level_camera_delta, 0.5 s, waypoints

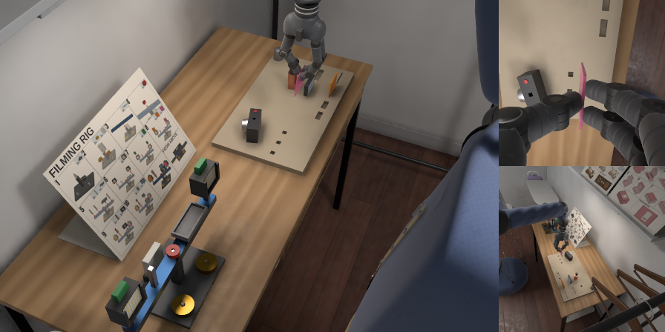R 144 910 1205, 0 100 1, 92 0 -40, 0, tips 0 -10 176, 15 11 177, -15 11 178. Base. Camera 1156, 0 73 68, 100 0 0

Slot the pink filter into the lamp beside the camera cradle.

R393459333499499500501t500508496i500494498m500494498 B500500500
